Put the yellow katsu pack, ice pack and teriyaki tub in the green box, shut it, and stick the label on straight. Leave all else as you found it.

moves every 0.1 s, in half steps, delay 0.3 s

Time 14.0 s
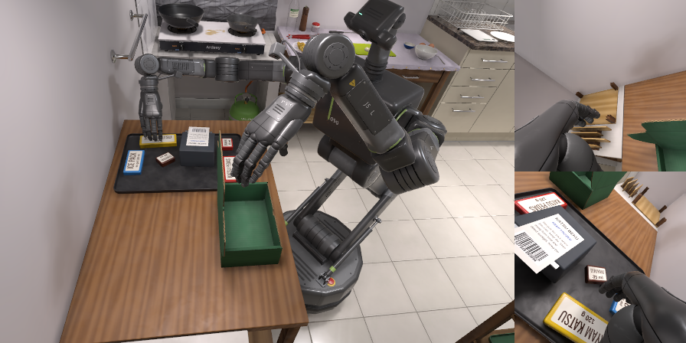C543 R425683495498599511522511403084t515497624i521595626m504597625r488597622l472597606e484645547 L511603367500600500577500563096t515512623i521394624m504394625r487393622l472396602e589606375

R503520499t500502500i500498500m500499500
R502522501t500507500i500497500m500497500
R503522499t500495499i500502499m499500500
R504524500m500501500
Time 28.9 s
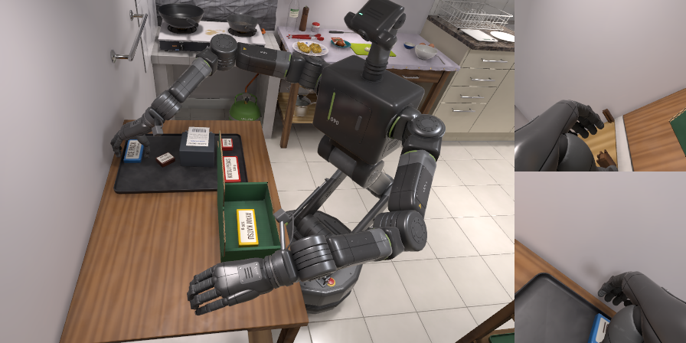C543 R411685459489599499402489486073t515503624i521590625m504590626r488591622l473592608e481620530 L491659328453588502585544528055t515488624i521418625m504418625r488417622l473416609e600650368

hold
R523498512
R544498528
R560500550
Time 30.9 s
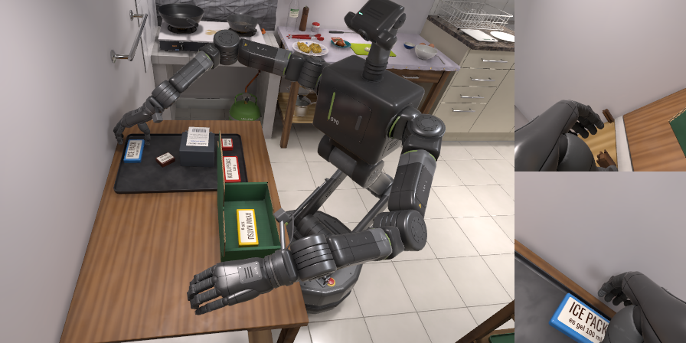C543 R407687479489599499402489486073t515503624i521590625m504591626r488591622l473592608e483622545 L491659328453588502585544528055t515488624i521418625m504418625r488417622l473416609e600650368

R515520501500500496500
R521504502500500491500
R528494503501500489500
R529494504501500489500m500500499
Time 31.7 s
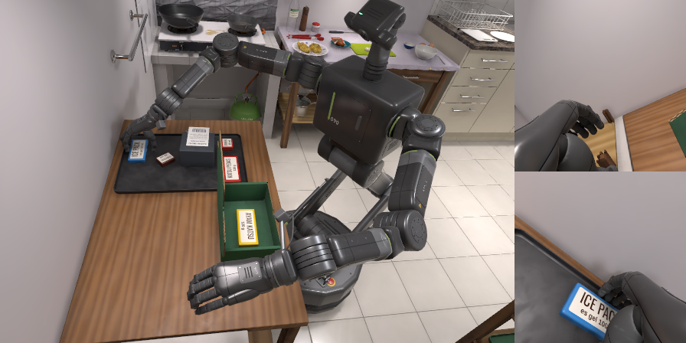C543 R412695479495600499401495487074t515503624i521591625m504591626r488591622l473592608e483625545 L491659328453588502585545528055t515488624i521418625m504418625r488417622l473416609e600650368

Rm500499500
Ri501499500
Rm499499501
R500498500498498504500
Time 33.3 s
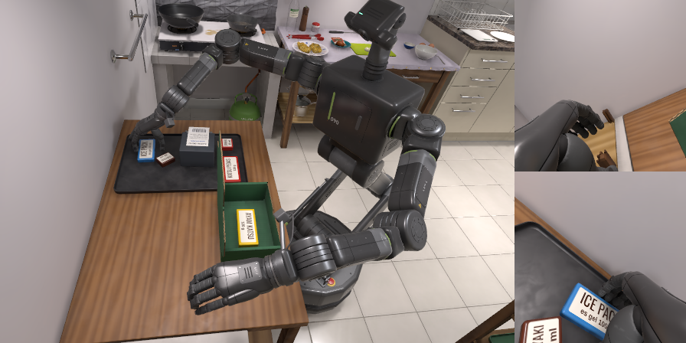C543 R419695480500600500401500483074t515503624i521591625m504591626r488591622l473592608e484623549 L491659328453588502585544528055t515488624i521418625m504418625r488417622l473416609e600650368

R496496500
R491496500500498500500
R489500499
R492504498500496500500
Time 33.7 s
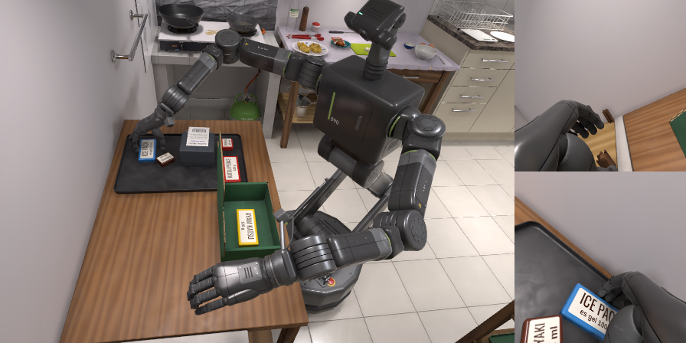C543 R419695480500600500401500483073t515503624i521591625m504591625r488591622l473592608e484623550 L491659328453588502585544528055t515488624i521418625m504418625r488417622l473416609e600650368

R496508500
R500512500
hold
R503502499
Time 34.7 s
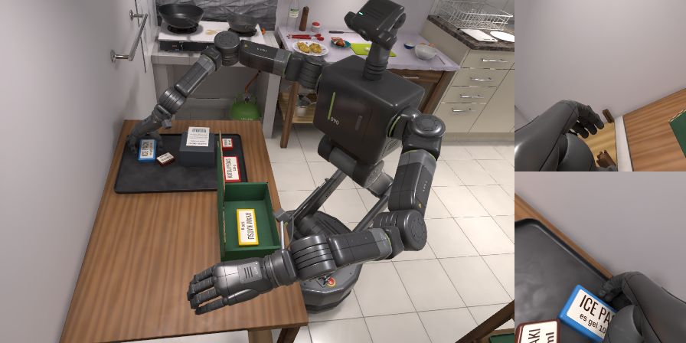C543 R417697480500600500402500481073t515503624i521590625m504590625r488591622l473592608e483624548 L491659328453588502585544528055t515488624i521418625m504418625r488417622l473416609e600650368

Rt500505500i500495500m500495500r500495500l500495500
Rt500505500i500495500m500495500r500495500l500496500
Rt500499500i500499500m500500501r500495500l500496500
Rt500505500i500498500
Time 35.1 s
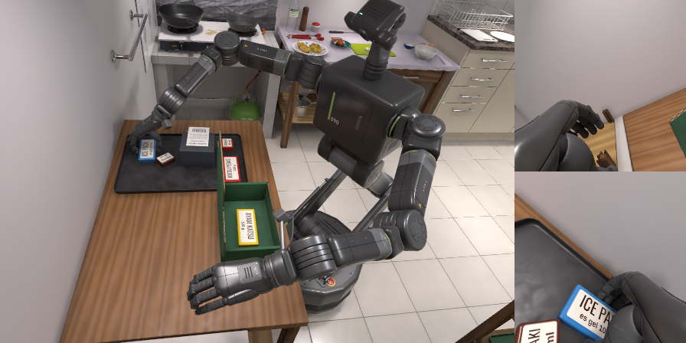C543 R417697480500600500402500481058t515510624i521583625m504583625r488584622l473584609e483624548 L491659328453588502585544528055t515488624i521418625m504418625r488417622l473416609e600650368

Rt500511500i500496500m500499500r500499500
Rt500514499i500494500m500497499r500498500
R503494499
R502490501t500513498i500491499m500496499r500497499l500499500
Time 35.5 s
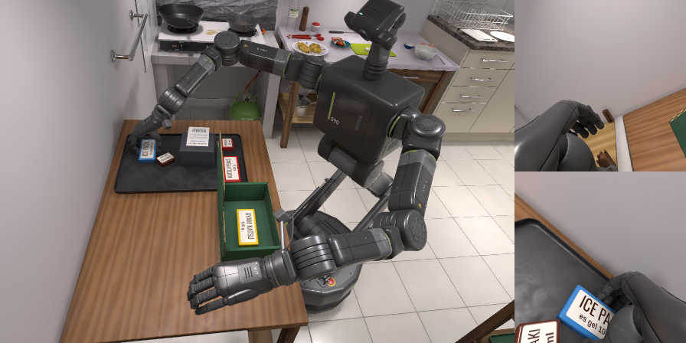C543 R417697480500600500402500481056t516511624i521581625m504582626r488580622l473579609e483624548 L491659328453588502585544528055t515488624i521418625m504418625r488417622l473416609e600650368

R502478501
R502464501
R503454499
R503450499e502480501
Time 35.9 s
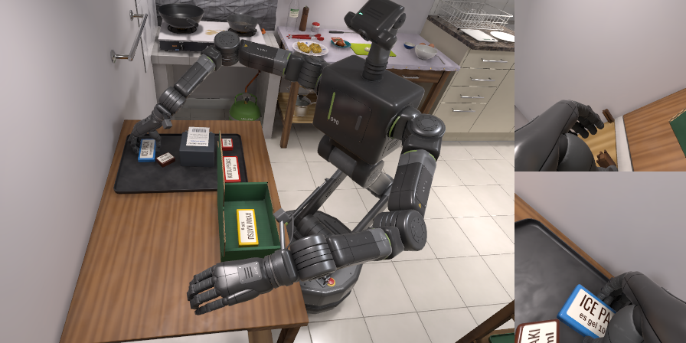C543 R417697480500600500402500481054t516513624i521581625m504581625r488581622l473579609e483624548 L490659328453588502585544528055t515488624i521418625m504418625r488417622l473416609e600650368

R503460499e501482498
R503476499
hold
hold
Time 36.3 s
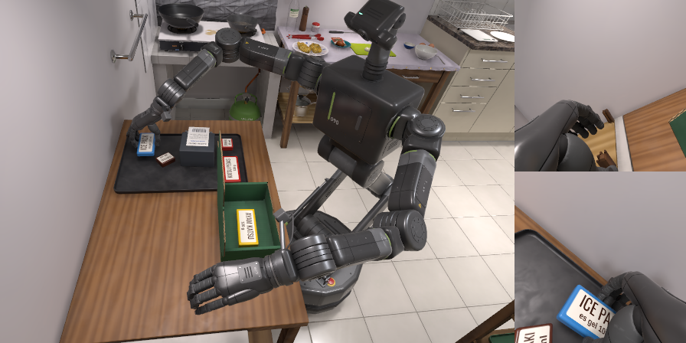C543 R417690480500600500402500481054t516512624i521581625m504581625r488580621l473578609e484622549 L490659328453588502585544528055t515488624i521418625m504418625r488417622l473416609e600650368

R523480499
R548464498
R574446496
R590444496
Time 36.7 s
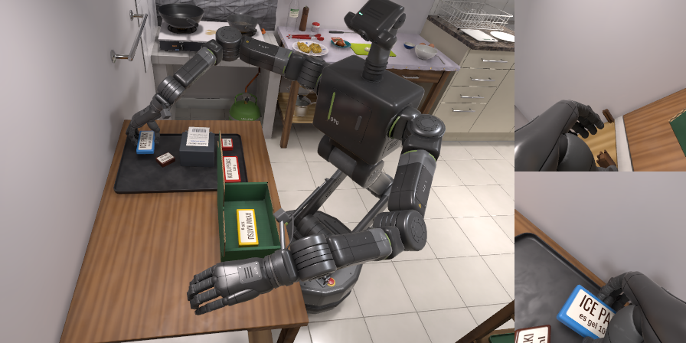C543 R417688480500600500402500481054t516512624i521581625m504581625r488580621l473578609e484620549 L490659328453588502585544528055t515488624i521418625m504418625r488417622l473416609e600650368

R600444494502502501500
R603448493e514484525
R605452490e511480517
R606458488e509478509
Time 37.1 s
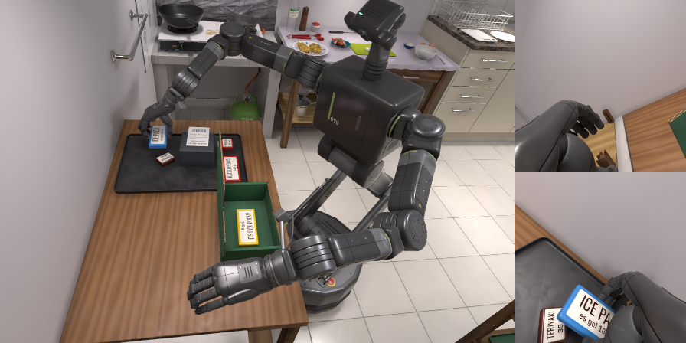C543 R429680480500600500402500481054t516512624i521581625m504581625r488580621l473578609e487618556 L491658328453588502585545528055t515488624i521418625m504418625r488417622l473416609e600650368

R609462483500502500500
R611468479
R610472472
R610476468t499514499m500497500
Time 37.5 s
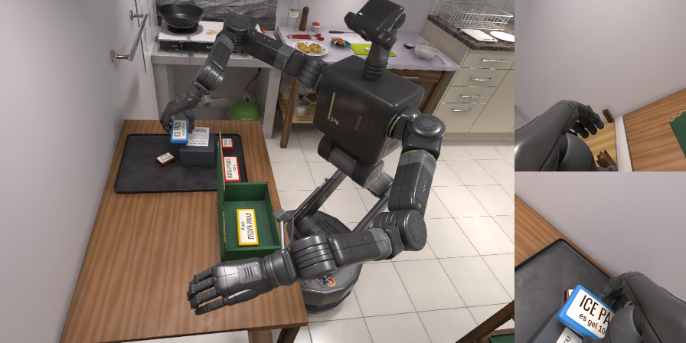C543 R451670478500600500402500482054t516512624i521581625m504581625r488580621l473578609e489615560 L491659328453588502585544528055t515488624i521418625m504418625r488417622l473416609e599650368

R606482461499500497500e490464442
R607486452
R602490443499502497500
R598492439
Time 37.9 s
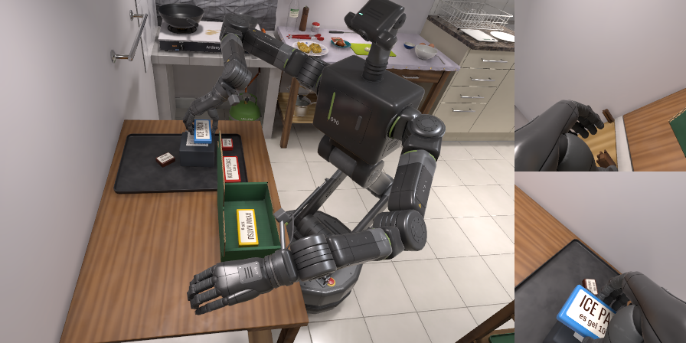C543 R471665473499600500401499483054t515512624i521581625m504581625r488580621l473578609e489611557 L491659328453588502585544528055t515488624i521418625m504418625r488417622l473416609e599650368

R591498431e495460382
R585500425
R576506416500502500500
R568508409
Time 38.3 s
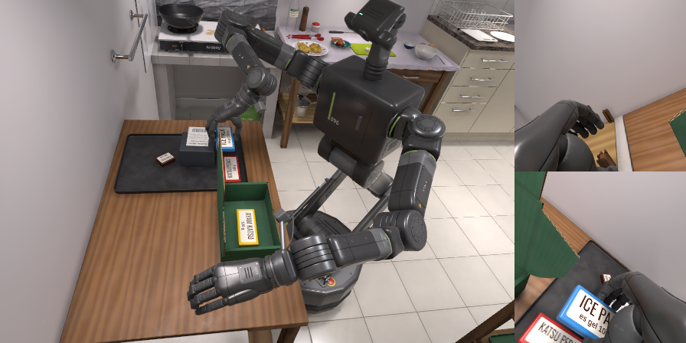C543 R490664462500600500401500484054t515512625i521581625m504581625r488580621l473578609e486604541 L491659328453588502585544528055t515488624i521418625m504418625r488417622l473416609e599650368

R558512404
R548514401e526504383
R537518400e533506391
R529520398498502499500e536512397
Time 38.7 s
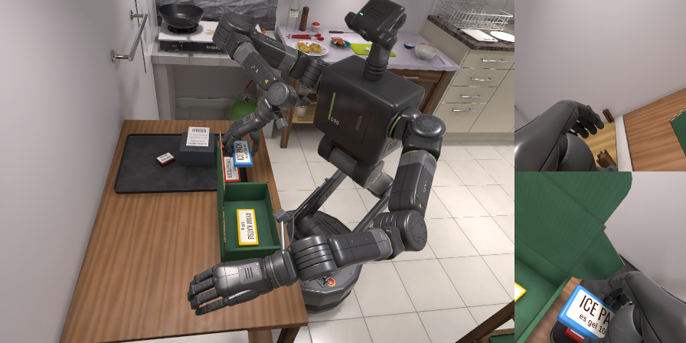C543 R504666445500600501401500486054t515512625i521581625m504581625r488580621l473578609e487599516 L491659328453588502585544528055t515488624i521418625m504418625r488417622l473416609e599650368

R521524396
R512530396
R504538398500500500500
R497546403
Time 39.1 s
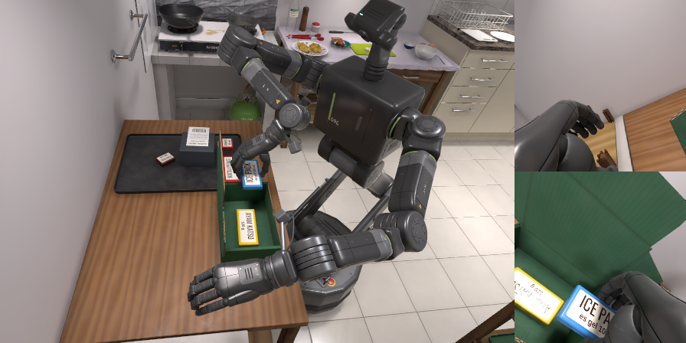C543 R511670425500600501401500486054t515512625i521581625m504581625r488580621l473578609e493600494 L491659328453588502585545528055t515488624i521418625m504418625r488417622l473416609e600650368

R490558420
R489566440e525548452
R491560466e517540468
R496550486e510528481
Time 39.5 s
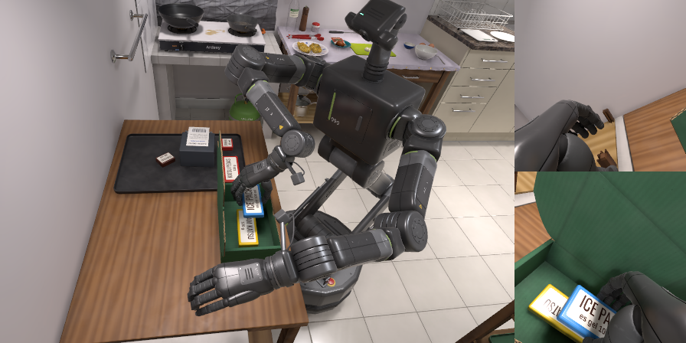C543 R512678405500600501401500487054t515512625i521581625m504581625r488580621l473578609e500607478 L491659328453588503585545528055t515488624i521418625m504418625r488417622l473416609e600650368

R498538499e503526490
R498530504
R499518502
hold
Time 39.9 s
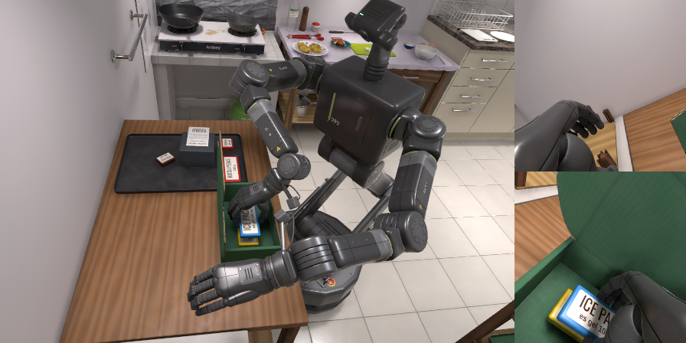C543 R511688399500600501401500487054t515512625i521581625m504581625r488580621l473578609e504615470 L491659328453588503585545528055t515488624i521418625m504418625r488417622l473416609e600650368

R501498503
hold
hold
hold
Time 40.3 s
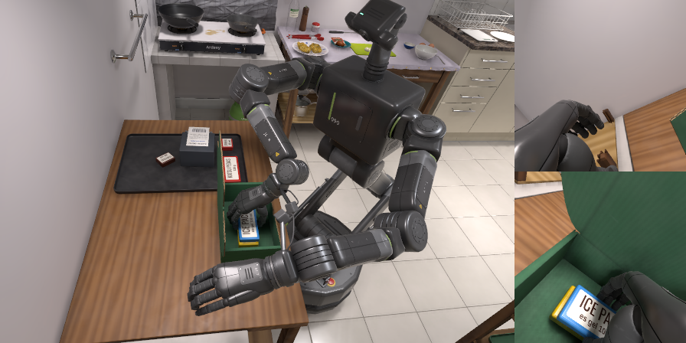C543 R510693399500600501401500486054t515512625i521581625m504581625r488580621l473578609e504618470 L491659328453588503585545528055t515488624i521418625m504418625r488417622l473416609e600650368

hold
R497496505
hold
hold
R500498504
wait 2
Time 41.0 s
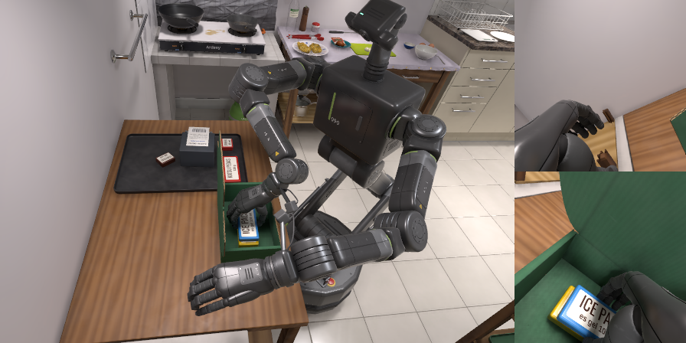C543 R510692399500600500401500486054t515512625i521581625m504581625r488580621l473578609e504618470 L491659328453588503585545528055t515488624i521418625m504418625r488417622l473416609e600650368

R501494503t500508499i500496500m500498500r500499500
R501490503t500501500i500499500m500499500r500499500
R501480503t500499500i500501500m500501500r500501500l500501500
R500472504t500499500i500502500m500502500r500502500l500502500
R503450511t500499500i500502500m500503500r500503500l500503500
R507432524t500497500i500503500m500504500r500504500l500505500e493454521
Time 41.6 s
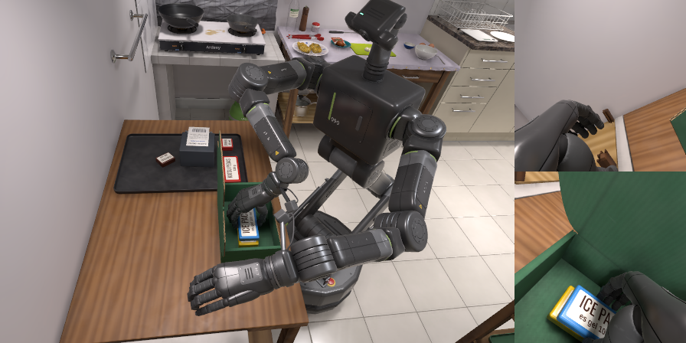C543 R510692399500600501401500486056t515511625i521581625m504581625r488581621l473578609e503617470 L491659328453588503585545528055t515488624i521418625m504418625r488417622l473416609e600650368

R514422550t500493500i500507500m500507500r500508500l500511499
R519426576
R519432592
R515438601l500502500
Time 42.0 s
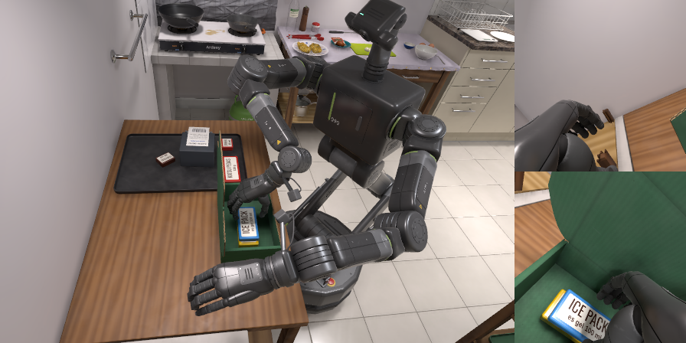C543 R511682402500600500401500486061t515509625i521584625m504585625r488585621l473583609e503612473 L491659328453588503585545528055t515488624i521418625m504418625r488417622l473416609e600650368

R507442603500498500500
R497446605500496500500e469460588
R484450603500492500500e470464599
R473452601503490499500
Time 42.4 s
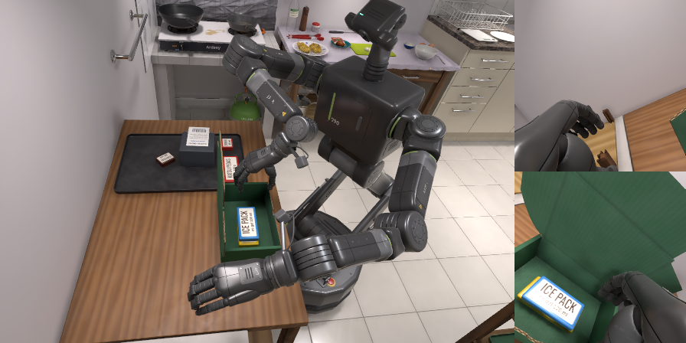C543 R514670419500600500401500486071t515504625i521589625m504590625r488590621l472592608e497602484 L491659328453588503585545528055t515488624i521418625m504418625r488417622l473416609e600650368

R459454598503486499500
R446456594502484501500
R432462586500482500500
R422466579500482500500e488520643
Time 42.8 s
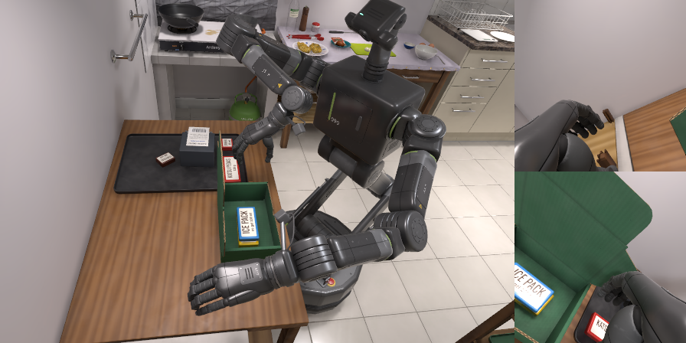C543 R511660438500600500402500481071t515503625i521590625m504590625r488590621l473591609e491596503 L491659328453588503585545528055t515488624i521418625m504418625r488417622l473416609e600650368

R412472569502480501500e497528634
R405478560502480501500e502538624
R399486550502478501500e506546605
R395492544500478500500e510548589
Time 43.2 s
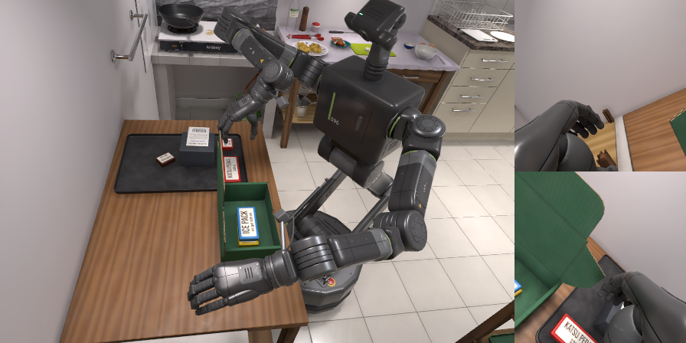C543 R498653454500600500405500469071t515503625i521590625m504590625r488590621l473591609e487597529 L491659328453588503585545528055t515488624i521418625m504418625r488417622l473416609e600650368

R393500536502478501500e509544573
R391508531502478501500e509538552
R393518523502478501500
R395528519500478500500
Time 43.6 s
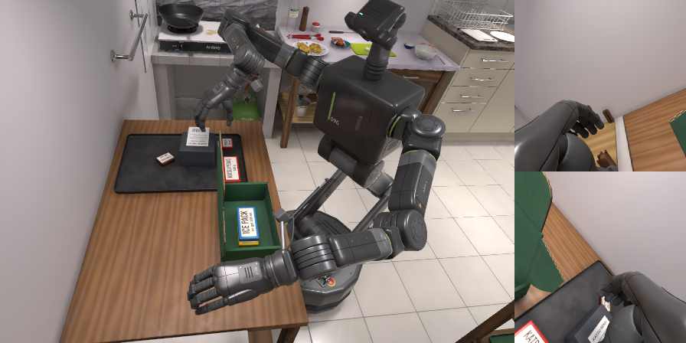C543 R478651463501600500410500456071t515503625i521590625m504590625r488590621l473591609e488605551 L491659328453588502585545528055t515488624i521418625m504418625r488417622l473416609e599650368

R398538514499478502500
R403548512499480502500
R413564506499482502500
R426578504500484500500
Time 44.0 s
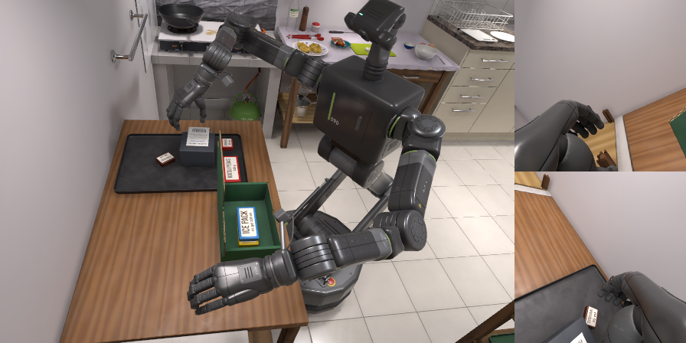C543 R457655467501600500418501443071t515503625i521590625m504590625r488590621l473591609e489612559 L491659328453588502585544528055t515488624i521418625m504418625r488417622l473416609e599650368

R443590501502484501500e489524483
R460592499500486500500e491524486
R479580498499490502500e491522484
R491562500499494502500
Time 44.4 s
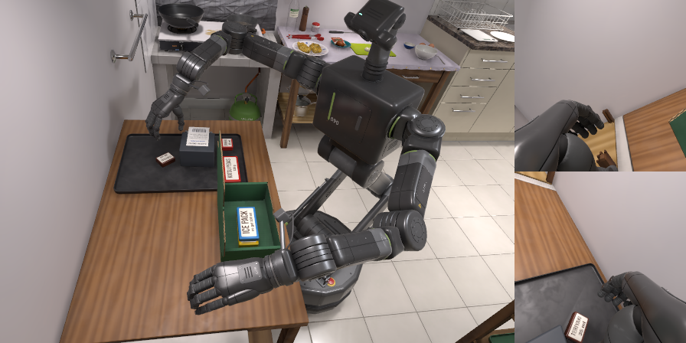C543 R441666469501600500424501435072t515503625i521590625m504590625r488590621l473591609e488618559 L491659328453588502585544528055t515488624i521418625m504418625r488417622l473416609e599650368

R500530500
hold
hold
hold
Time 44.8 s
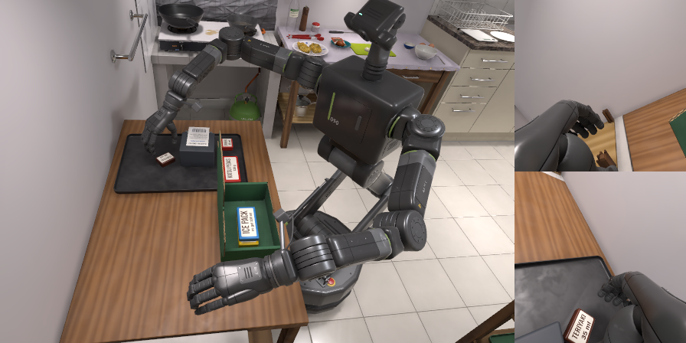C543 R435683469500600500429500429072t515503625i521590625m504590625r488590621l473591609e486622556 L490659328453588502585544528055t515488624i521418625m504418625r488417622l473416609e600650368

R503498499
hold
hold
R504498497
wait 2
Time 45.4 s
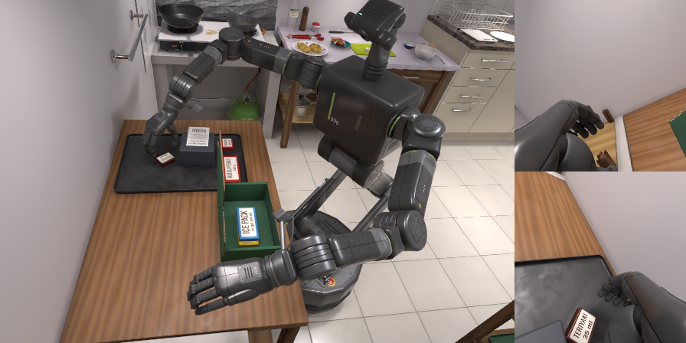C543 R435684469500600500429500429072t515503625i521590625m504590625r488590621l473591609e486623556 L491659328453588502585544528055t515488624i521418625m504418625r488417622l473416609e600650368

R503496499
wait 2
R504518500
R504540500500498500500
R504554500
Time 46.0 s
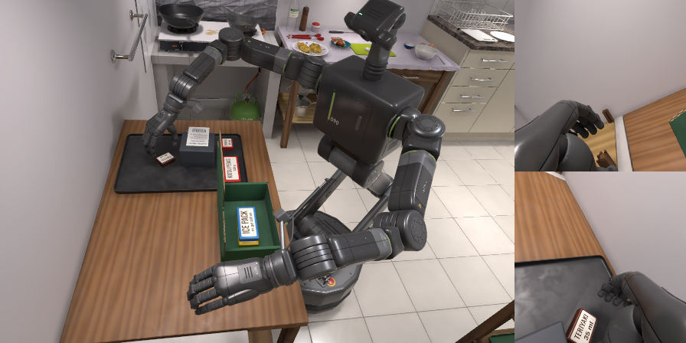C543 R435684468500600500429500429072t515503625i521590625m504590625r488590621l473591609e486623556 L491659328453588502585544528055t515488624i521418625m504418625r488417622l473416609e600650368

R502548501
R503540499
R503534499
R503522499
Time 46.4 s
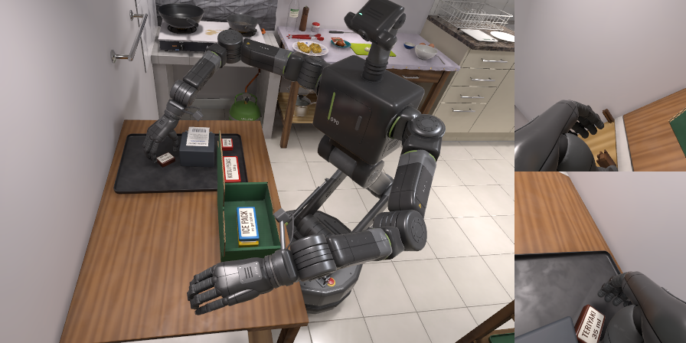C543 R436691468500600500430500429072t515503625i521590625m504590625r488590621l473591609e486625555 L491659328453588502585544528055t515488624i521418625m504418625r488417622l473416609e600650368

hold
hold
hold
hold
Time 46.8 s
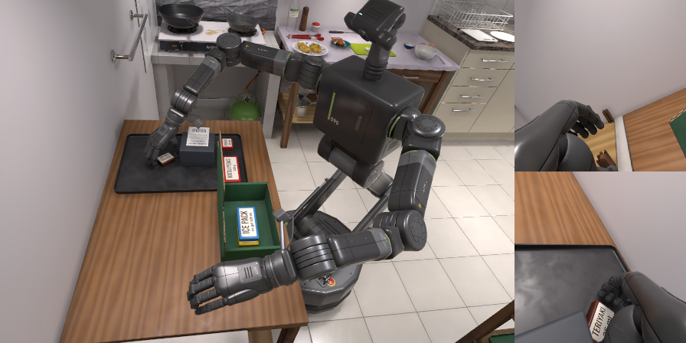C543 R436698468500600500430500429072t515503625i521590625m504590625r488590621l473591609e485627554 L490659328453588502585544528055t515488624i521418625m504418625r488417622l473416609e600650368

hold
R502496501
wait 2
R502496501t500505500i500495500m500495500r500495500l500495500
Rl500495500
Ri500495500m500495500r500495500l500497500
Rt500504500i500495500m500495500r500495500l499502499
Rt500504500i500495500m500495500r500495500l499503498
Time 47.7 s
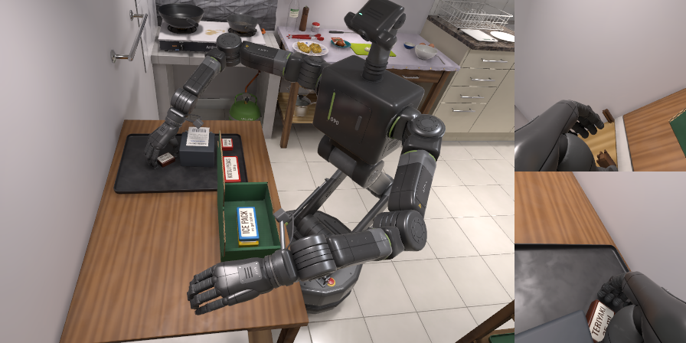C543 R436698468500600500430500429069t515504625i521588625m504589625r488589621l473589609e485628554 L491659328453588502585544528055t515488624i521418625m504418625r488417622l473416609e600650368

Rt500504500i500495500m500495500r500495500l499505498
Rt500504500i500495500m500495500r500495500l499508498
Rt500499500i501500500m500495500r500495500
Rt500502500i500499500m500499500r500495500
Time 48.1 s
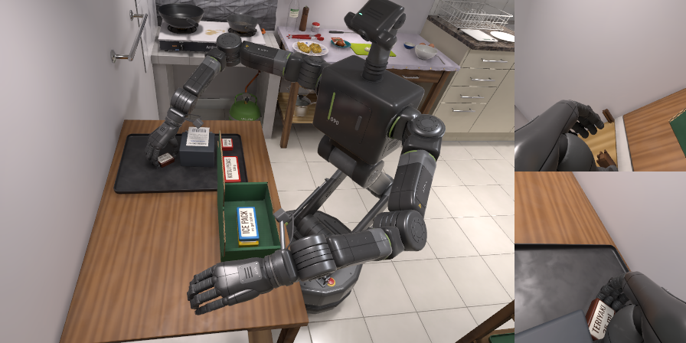C543 R436697468500600500430500429056t515510625i521581625m504581625r488581621l474582611e485628554 L491659328453588502585544528055t515488624i521418625m504418625r488417622l473416609e600650368

Rt500508499i500497499
Rt500514499i500494499m500499499r500499500
Rt500515499m500498499
R502494501t500515499i500493500m500496499
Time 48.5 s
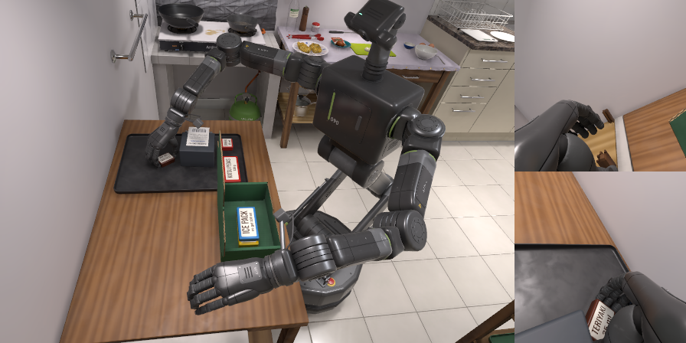C543 R436697468500600500430500429054t516509625i521579625m504578626r488577622l472590609e485628554 L491659328453588502585544528055t515488624i521418625m504418625r488417622l473416609e600650368

R502488501i500492499
R502476501t499513498
R504464500e500486500
R503456499e503480504
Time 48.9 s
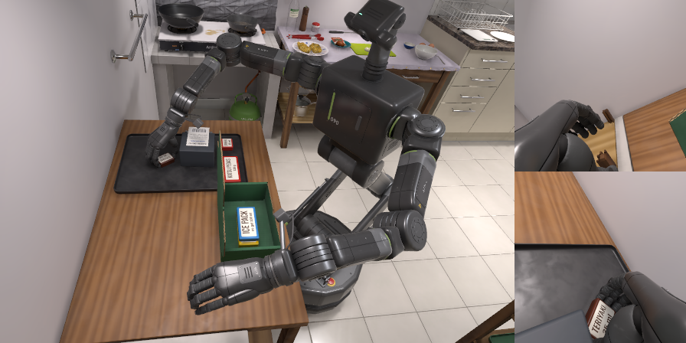C543 R436697468500600500430500429052t516512625i521579625m504579625r487578622l472590609e485628554 L491659328453588502585544528055t515488624i521418625m504418625r488417622l473416609e600650368

R503452499
R502460501
hold
hold
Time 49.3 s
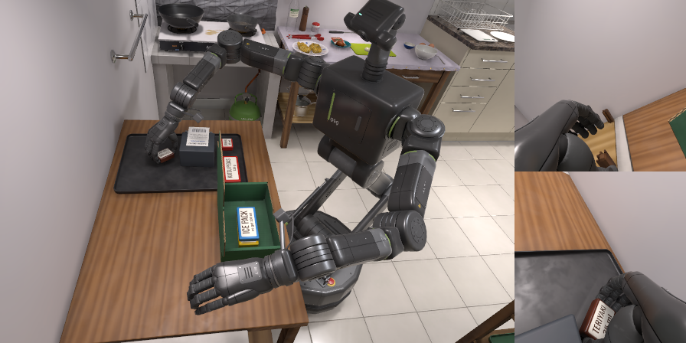C543 R436691468500600500430500429052t515512624i521578625m504578625r487578622l472590609e486625555 L491659328453588502585544528055t515488624i521418625m504418625r488417622l473416609e600650367

R503496499
hold
R504492497
R506472492500502500500
R514446487500506500500
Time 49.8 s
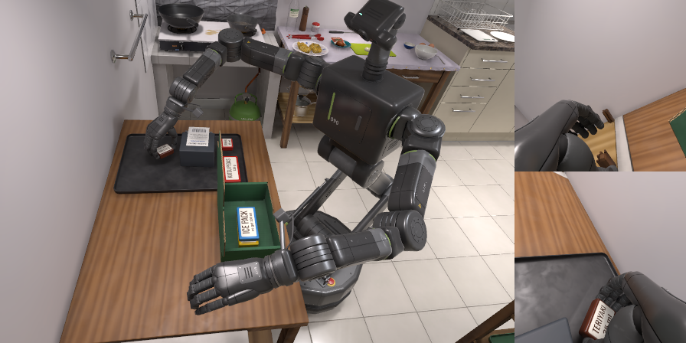C543 R436687468500600500430500429052t515512624i521578625m504578625r487578622l472590609e486624556 L490659328453588502585544528055t515488624i521418625m504418625r488417622l473416609e600650368

R528420485500508500500
R546408490500510500500
R565408496499510502500e510468515 Le499500502
R580418504500512500500
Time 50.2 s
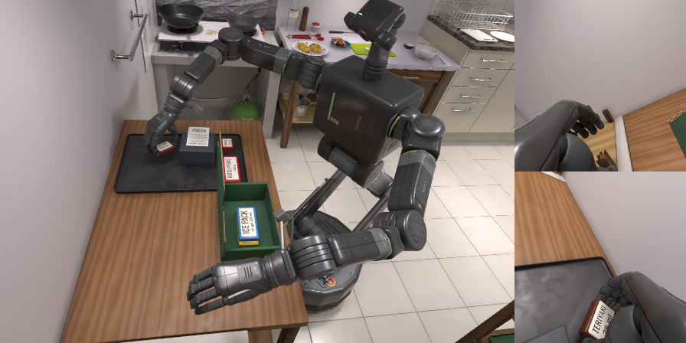C543 R437681467500600500428500430052t515512624i521578625m504578625r487578622l472590609e486623555 L490659328453588502585544528055t515488624i521418625m504418625r488417622l473416609e600650368

R591432508500514500500
R598444507500516500500
R605454503500516500500
R608466501500516500500
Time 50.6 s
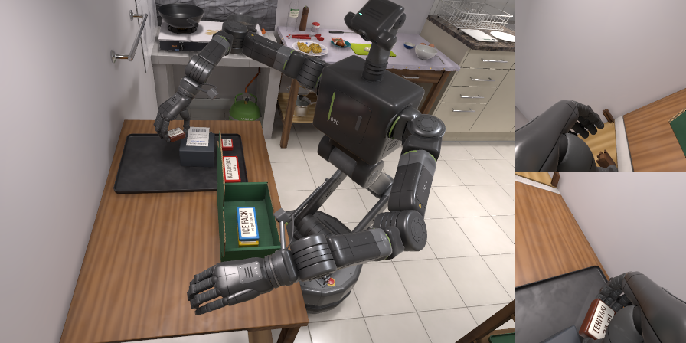C543 R449665466500600500424500436052t515512624i521578625m504578625r487578622l472590609e488617559 L491659328453588502585545528055t515488624i521418625m504418625r488417622l473416609e600650368

R612478494501516498500e498472478
R612488485501516498500e493464462
R611498475501518498500
R609508465500518500500
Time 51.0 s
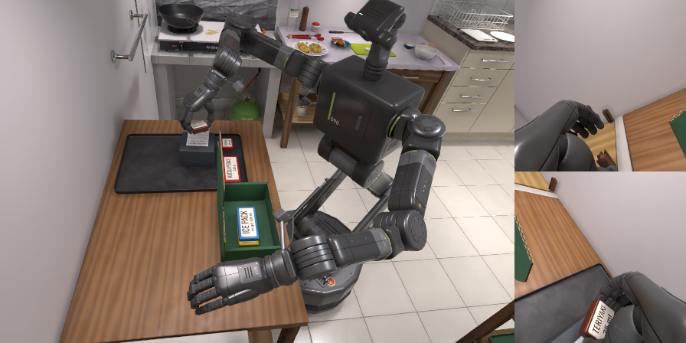C543 R469657467499600499417499444052t515512624i521578625m504578625r487578622l472590609e490614561 L491659328453588502585544528055t515488624i521418625m504418625r488417622l473416609e599650368

R602516452500518500500
R595524440501518498500e482462371
R585528430499518497500e492466358
R573532421499518497500e501476353
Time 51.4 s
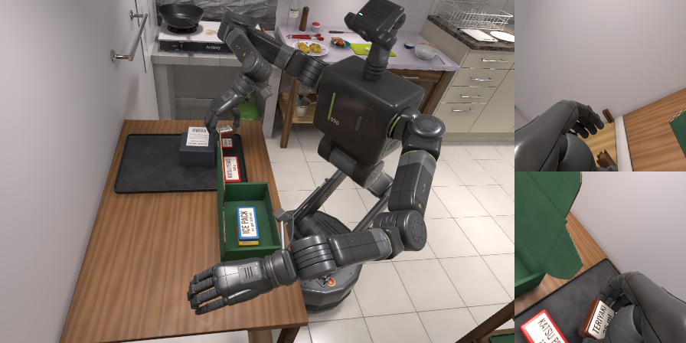C543 R487657463499600500412499453052t515512624i521578625m504578625r487578622l472590609e487607551 L491659328453588502585544528055t515488624i521418625m504418625r488417622l473416609e599650368

R561536415498516499500e511492352
R550538409500516500500e518504355
R540536403500516500500e522514369
R530534401498516499500e531520378
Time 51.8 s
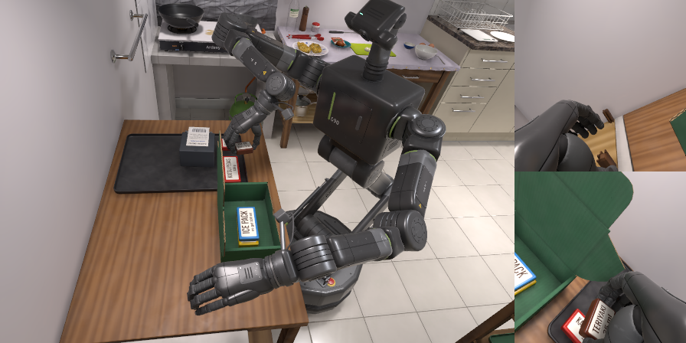C543 R505664448500600500406500466052t515512624i521578625m504578625r487578622l472590609e485601525 L491659328453588502585544528055t515488624i521418625m504418625r488417622l473416609e599650368

R519536399498514499500e533528391
R511534397498514499500e537528400
R502532397500512500500
R495532398500512500500
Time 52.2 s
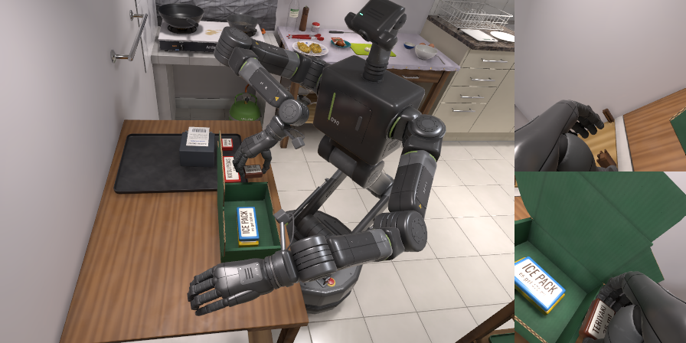C543 R512671429500600501403500476052t515512624i521578625m504578625r487578622l472590609e490603499 L491659328453588503585544528055t515488624i521418625m504418625r488417622l473416609e599650368

R490532404500510500500
R486532416497508501500
R488532442
R491532470
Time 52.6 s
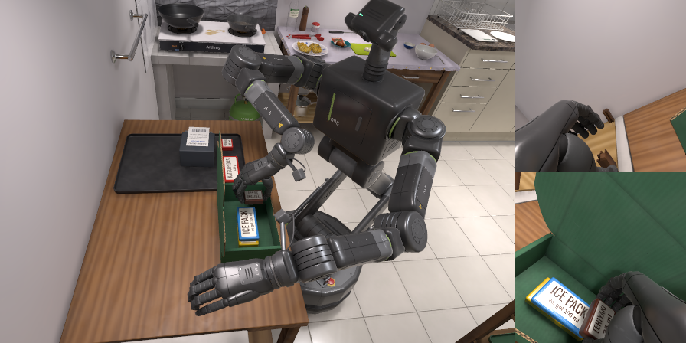C543 R512678409500600501401501484052t515512624i521578625m504578625r487578622l472590609e498609480 L491659328453588503585545528055t515488624i521418625m504418625r488417622l473416609e600650367

R496532491
R497528501e504514493
R499518502
hold
